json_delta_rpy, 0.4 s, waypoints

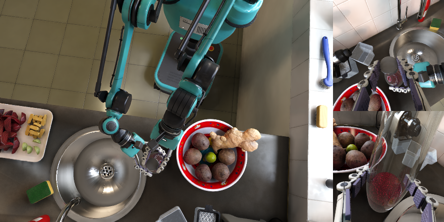R 828 63 120, 28 83 -47, 95 -32 1, 85. L 821 57 312, 71 -9 -70, -13 -99 0, 40. Camera 784 91 1073, -19 -7 -98, -35 94 0

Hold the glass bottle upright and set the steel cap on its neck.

{"right": {"position": {"x": 0.5, "y": -0.2, "z": 0.1}, "rotation": {"roll": 0.2, "pitch": 0.0, "yaw": 0.1}, "grip": 0.65}, "left": {"position": {"x": 0.7, "y": 1.9, "z": -1.9}, "rotation": {"roll": 0.1, "pitch": 0.7, "yaw": -20.3}, "grip": 0.27}}
